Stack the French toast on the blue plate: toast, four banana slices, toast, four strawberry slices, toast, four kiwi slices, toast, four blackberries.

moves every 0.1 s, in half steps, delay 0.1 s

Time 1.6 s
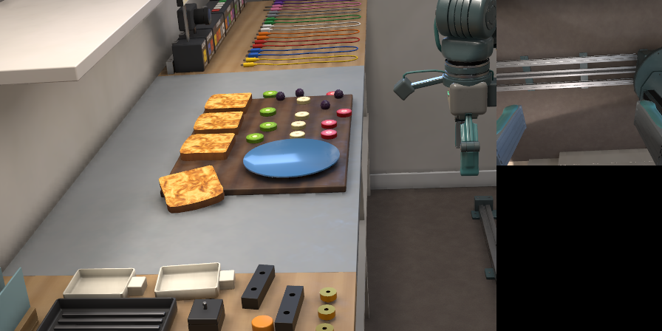C523 R569629542500600500515500599096e583581561

hold
B500504500
B500513500
B499526500
B499539500
B500550500
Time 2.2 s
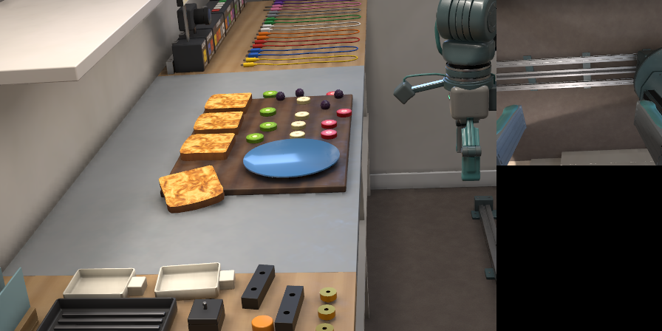C523 R568629533500600500515500599096e582581552

B499558500
B498562500
B499564501
B499562501
B499558500
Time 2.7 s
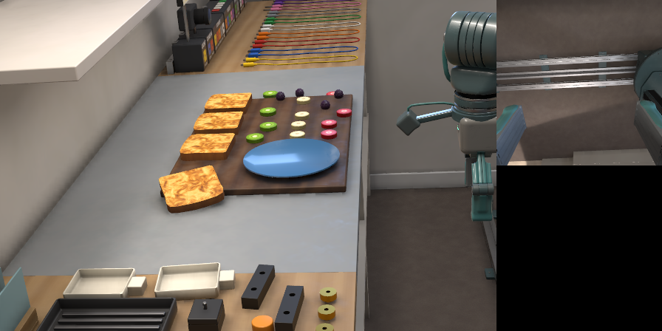C523 R564629500500600500515500599096e578581519

B499550500
B499541500
B500529500
B500516500
hold
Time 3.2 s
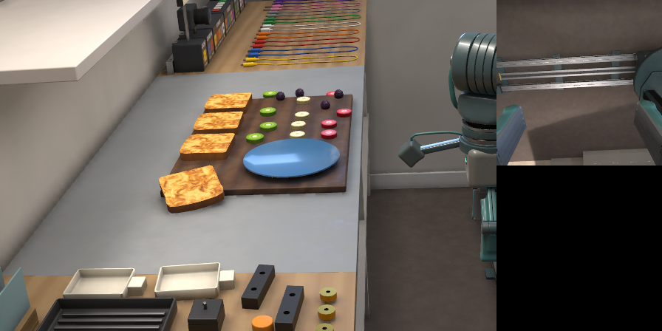C523 R561630480500600500515500599096e575581499

hold
hold
hold
hold
hold
R483504524500498500460
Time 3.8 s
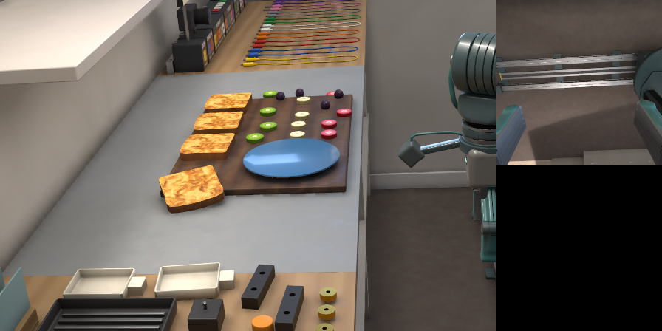C523 R562629480500600500515500599096e575581500

R462506550500496500460
R439510580500494500460
R428514597500492500460
R420516605500490500460
R419516610500490500500
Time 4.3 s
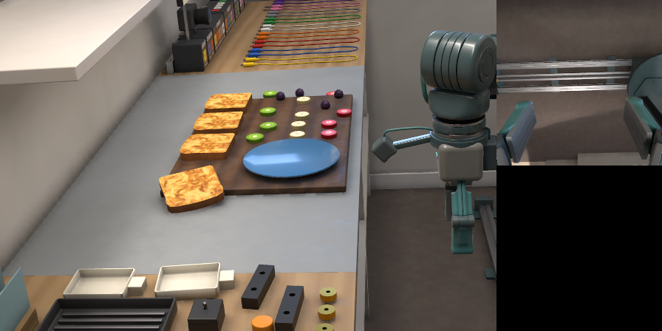C523 R551631494500600500511500599067e565583514

R417514611500490500500
R417514611501490502500
R417514611501490502500
R417514611501492502500
R416514609501492502500
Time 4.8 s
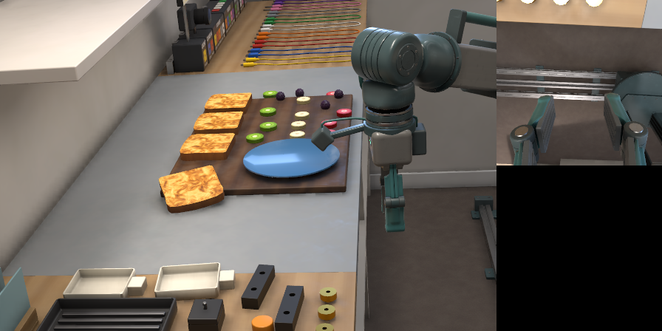C523 R532635520500600499503501600047e551586535

R416516609503490501500
R416516609503490501500
R417516611502490499500
R417514611500490500500
R419514610501490502500
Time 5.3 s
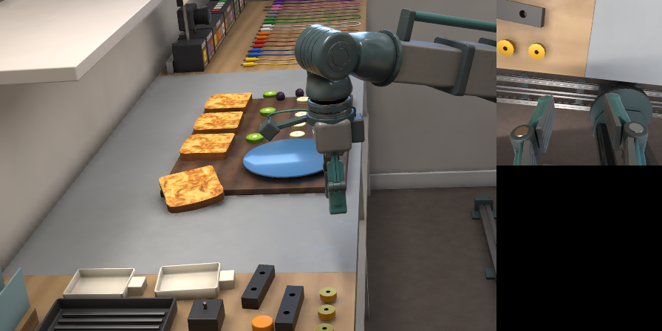C523 R515638542501600500496500600047e535588554

R419514610501492502500
R417516611501492502500
R417516611500490500500
R417516611500490500500
R418514608503490501500
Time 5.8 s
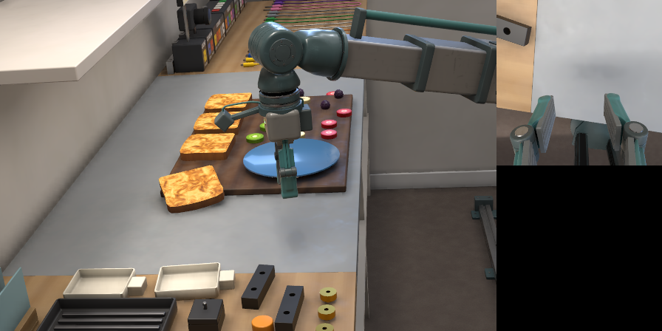C523 R497641566501600499489501599047e518591575

R416514609503490501500
R416516609501490502500
R417516611501492502500
R419514610501492502500
R419514610500490500500
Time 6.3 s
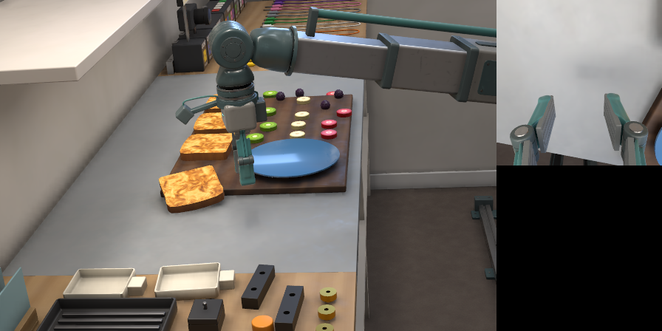C523 R479644590500600500482500598047e502593595

R417516611500490500500
R418516608500490500500
R424514603503492501500
R430512593503492501500
R441510579503494501500
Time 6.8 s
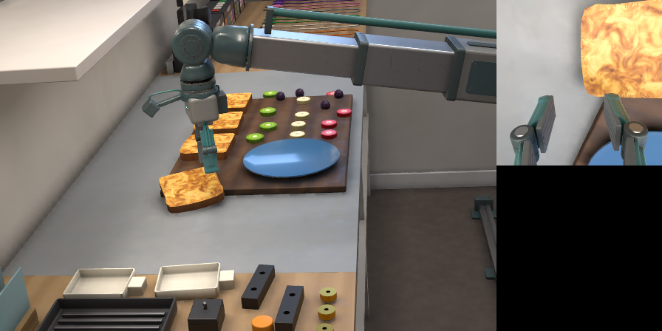C523 R462648613500600500475500597047e485596614

R452508564500494500500
R470506542
hold
hold
hold
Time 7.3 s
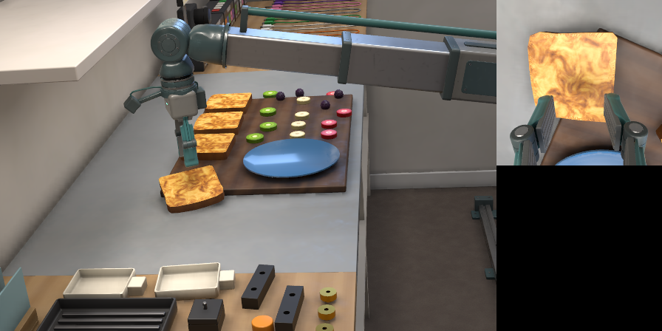C523 R454649624500600500472500596047e478597622

R498518505501502502500
R497536508501504502500
R496550511
R497552508500504500500
R498546505
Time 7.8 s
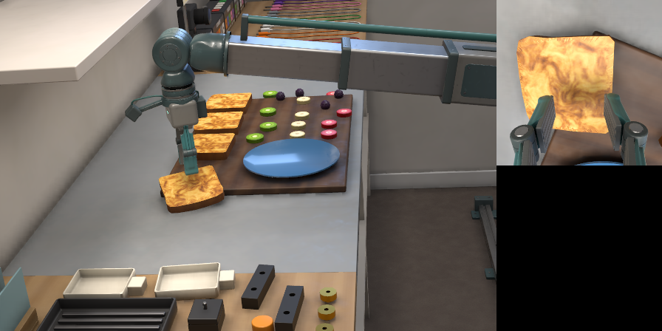C523 R453656625500600500474500596047e478603623

R499536503
R500522500
hold
hold
hold
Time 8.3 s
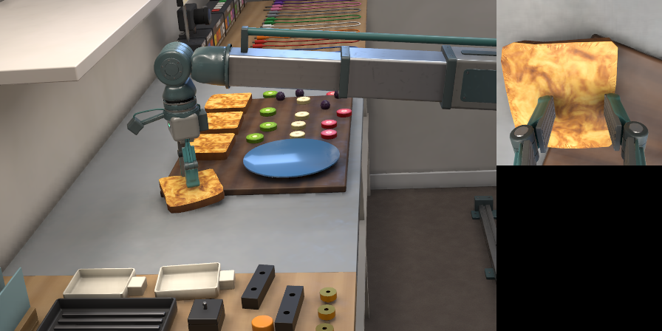C523 R453661625500600500474500597047e478607623

R502502508500510500500
R504504516500522500500
R505504524500530500500
R508502525500532500500
R509502527500534500500
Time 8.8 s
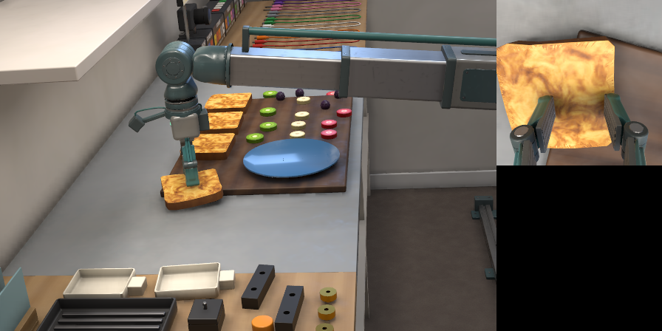C523 R454661628500600500489500599047e479607626

R509502527500534500497
R507502528500534500496
R506500526502530499508
R504488513510522497500
R502478499519512497500
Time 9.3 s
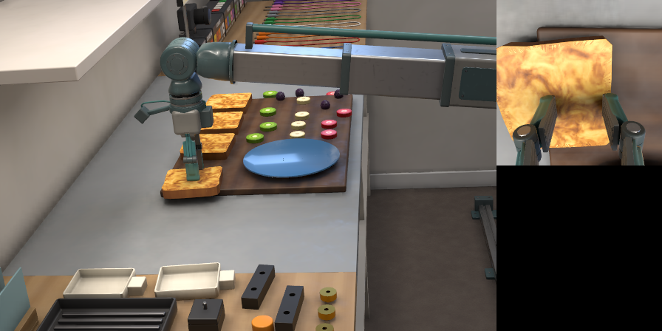C523 R456660633500600501511499599044e480607630

R497474481531504496500
R496478470540500495500
R494482465547500495500
R495484462547500495500
R495486462547500495500
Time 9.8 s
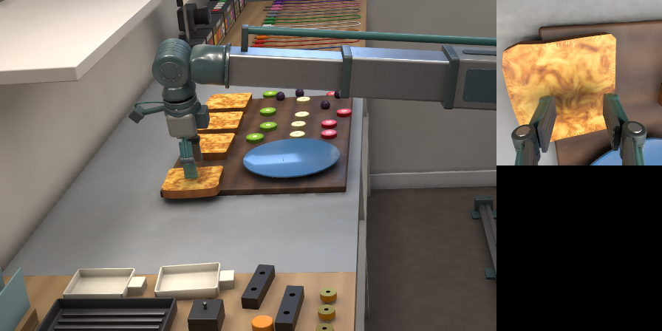C523 R455656628504596529513471595045e478605611

R495488462546500493500
R495492460546500493500
R495496460547500495500
R495498458547500495500
R495500458548500494500
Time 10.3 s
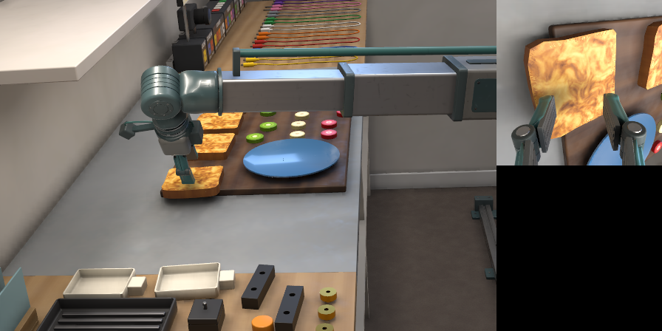C523 R454654619508580560511440579045e474611588

R493502459548500494500
R495506462547500495500
R496512470546500493500
R498522479546500493500
R498528483546500493500
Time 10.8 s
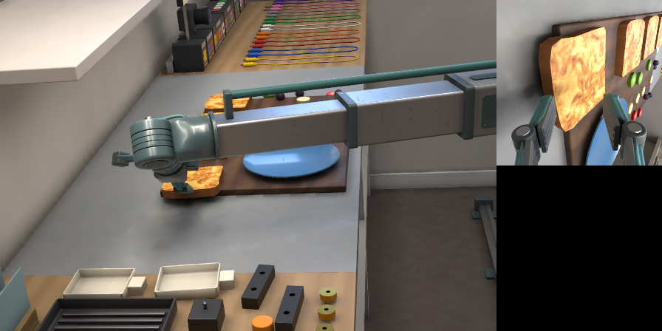C523 R453656612511554583507416554045e471626570

R498532487547500495500
R499532489547500495500
R497530490542500495500
R498520492530500496500
hold
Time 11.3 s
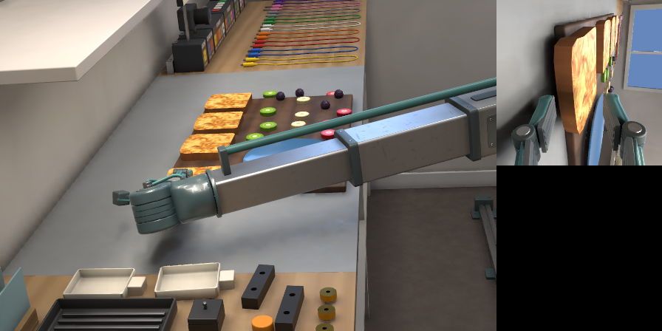C523 R452662609513523596503403523045e469646561

hold
R500502500
hold
hold
hold
R501500502
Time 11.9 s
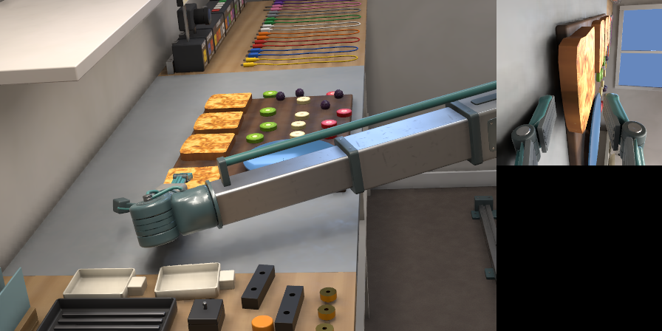C523 R452663609513523597503403522045e469647561

hold
R499500503
hold
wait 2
R500500522
R502502544
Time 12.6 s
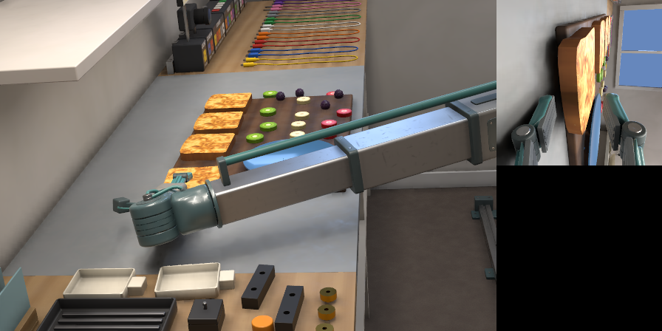C523 R452663610512523597503403522045e469647561

R504502556
R505500551
R503500532
R501500515
hold
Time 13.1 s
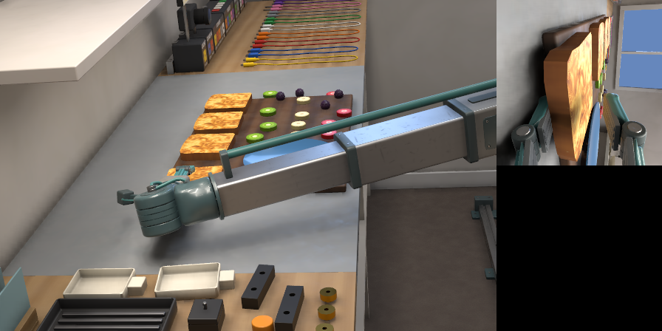C523 R453663619512523597503403523045e470647569

hold
hold
R501500502500502500469
hold
hold
hold
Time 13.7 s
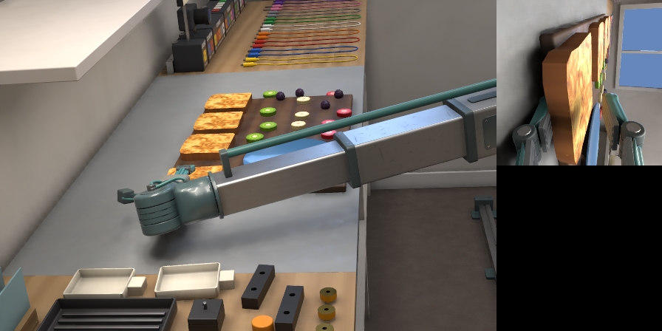C523 R453663620513523596503403522029e470648570

hold
hold
R500500500500500500497
hold
R500484500
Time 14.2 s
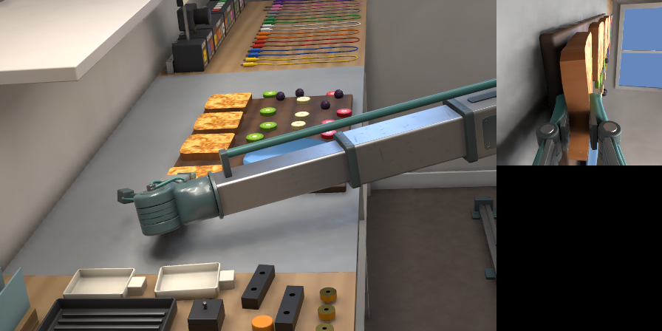C523 R453663620513523596503403522014e470647570

R500458500
R502426499497500499496
R505400502496500500509
R525396510496500500500
R555414524
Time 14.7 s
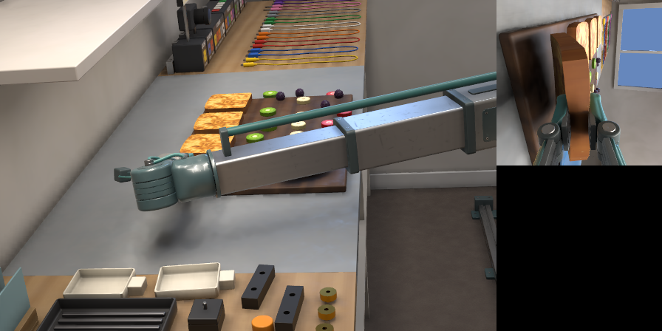C523 R454648620513525596503403525015e471633570

R586444538498502501500
R606472546500504500500
R615490550
R615498550
R615498552500504500500
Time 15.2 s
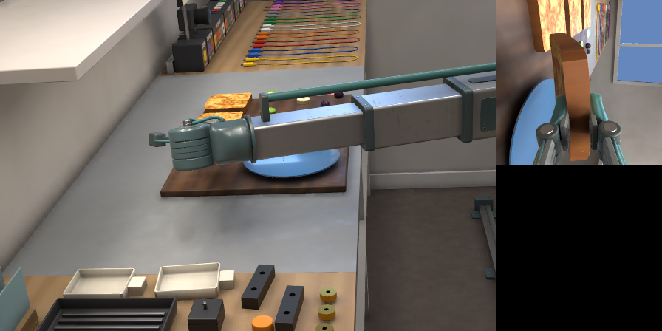C523 R475641629515526595504403526015e492626579

R615498552
R612502549500504500500
R606504546
R586516538502504499500
R560530526
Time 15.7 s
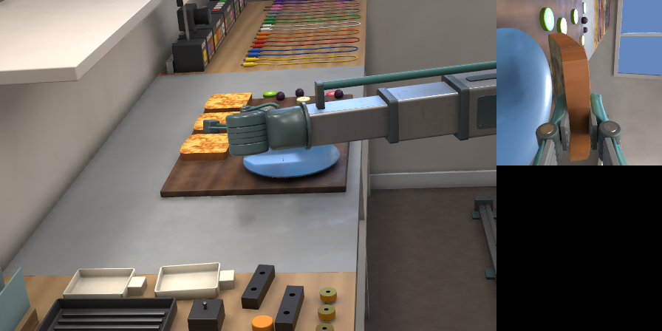C523 R499641640517526595504403526015e514627589

R534544510
R513548494
R501546484
R496544479
R497542481
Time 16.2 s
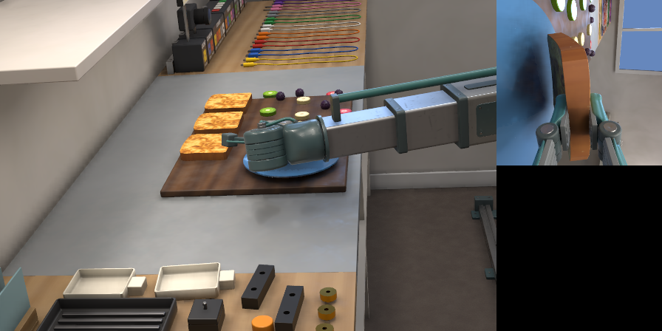C523 R503651639518525595504403525015e517635589

R498538483
R499530489
R499518494
R499506498498500501500
hold
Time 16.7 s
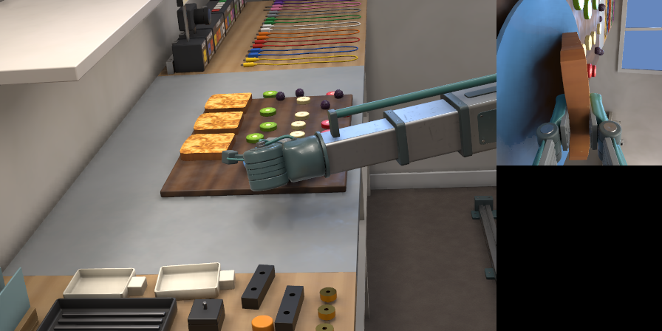C523 R502657637518525595504403525015e517640587

hold
hold
R500500500500500500530
hold
hold
hold
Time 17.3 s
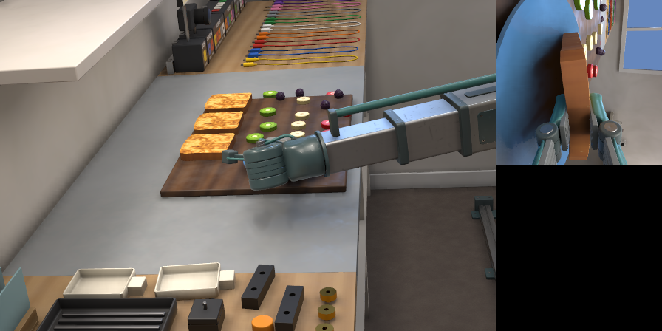C523 R502657637518526595505403526022e517640587

hold
hold
R501500502494500501500
R502500508479500504500
R501500511468500507500
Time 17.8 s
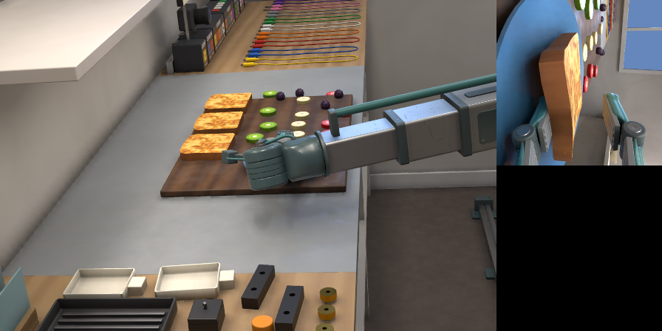C523 R502657637518528594505404527045e517638588

R502502513460500509500
R500504509457500508500
R500502504457500508500
R500502496459498507500
R499500489463498507500
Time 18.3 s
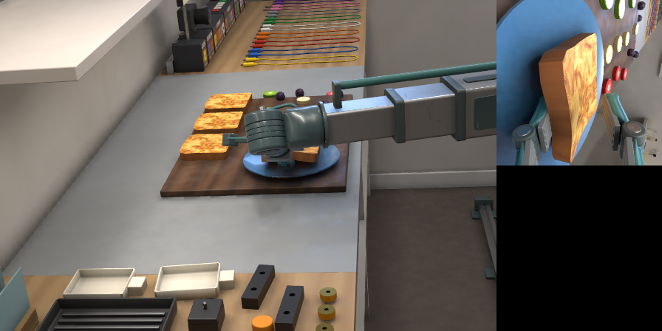C523 R503657639516555582510417554045e519625596

R497500477470500506500
R493498463478500504500
R492490462478500504500
R493476468471500505500
R496468484465502506500
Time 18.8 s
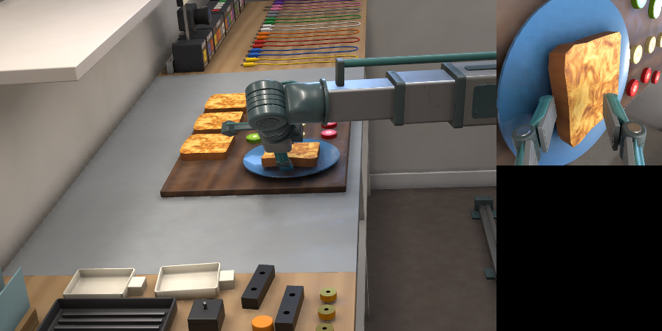C523 R501656633512572568513430571045e519616597

R499468498462504508500
R503474519465510511500
R507482546470520513500
R512492568473528513500
R513500580476534514500
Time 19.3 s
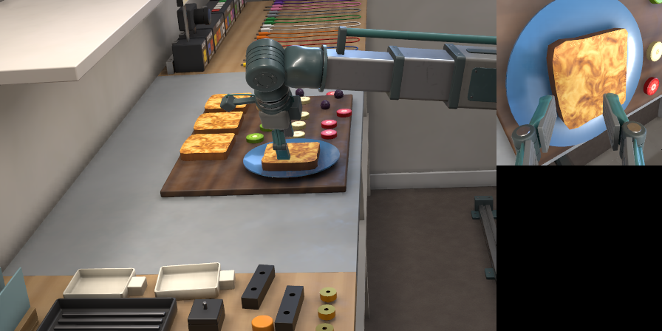C523 R502651638511589545526454585045e521605612

R513506585476534514500
R513508588478534513500
R513508588478534513500
R513508588478534513500
R515508589478534513500
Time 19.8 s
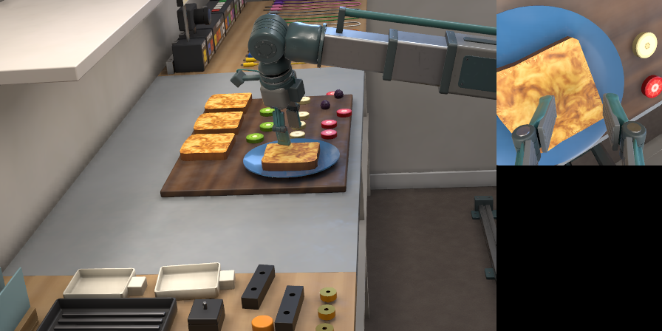C523 R505652655511595528549471582045e523602637

R515510593478534513500
R513512592479534515500
R513514588479534515500
R511518580478532513500
R509520567479528513500
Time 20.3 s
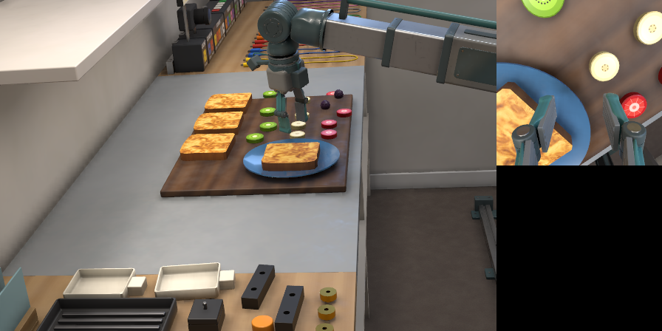C523 R508655676504600507573492568045e528603662

R506518548485522510500
R504512527
hold
hold
hold
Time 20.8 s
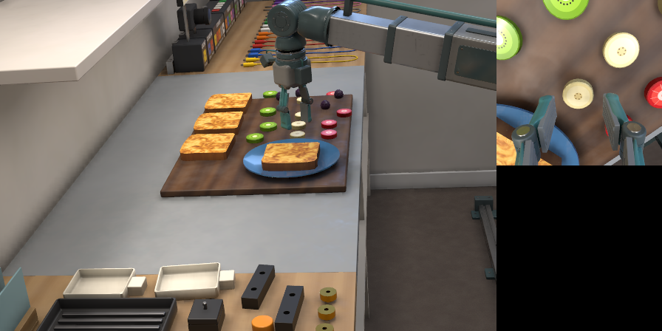C523 R509657682500600500579500561045e531605671

hold
hold
hold
R499498498
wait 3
R501516497
R501532497
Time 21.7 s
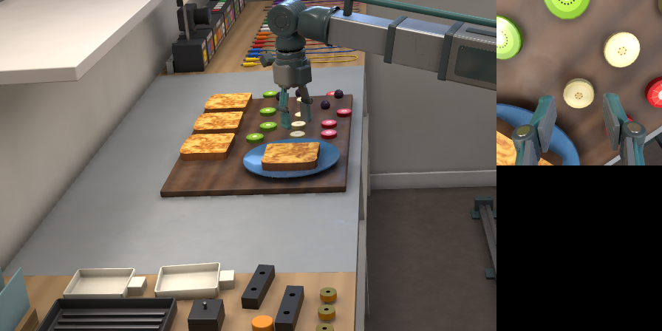C523 R509657682500600500579500561045e531605671

R503540496
R501536497
R501524497
hold
hold
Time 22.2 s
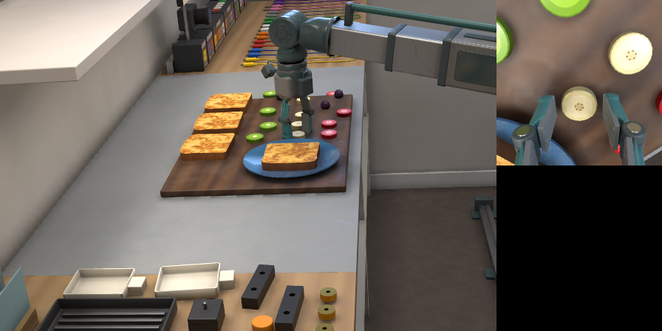C523 R509664681500600500579500561045e531610670

hold
R500500500500502500487
hold
hold
hold
hold
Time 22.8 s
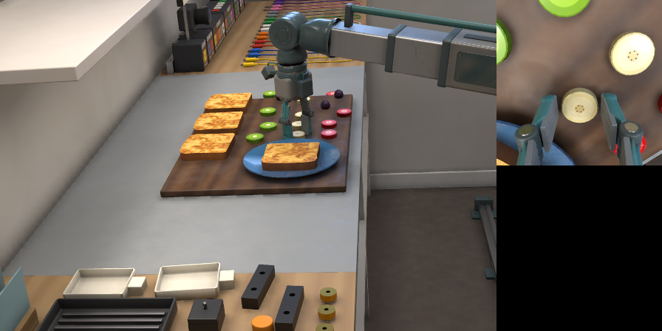C523 R509664681500600500580500560032e531610670

hold
R500496500
R500476500
R498454496
R492436475
R485432447
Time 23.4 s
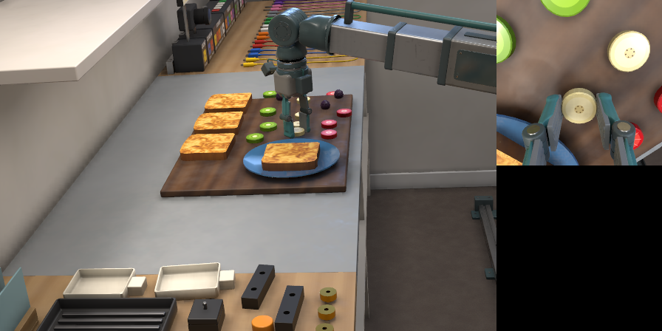C523 R509659681500600500580500560032e531605669

R476450416
R471470398
R469488388
R468496386
R468502391
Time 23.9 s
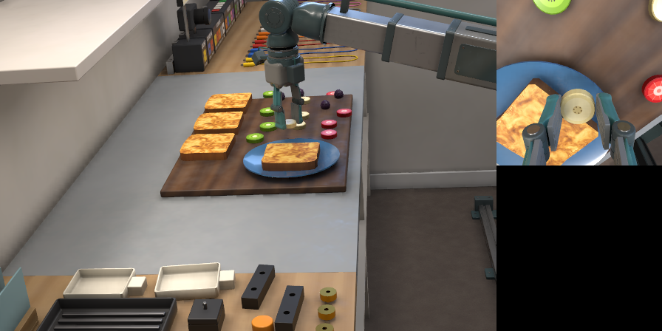C523 R503651662500600501580500560032e526599651

R470506401
R477516418
R482526437
R489534461
R495534480
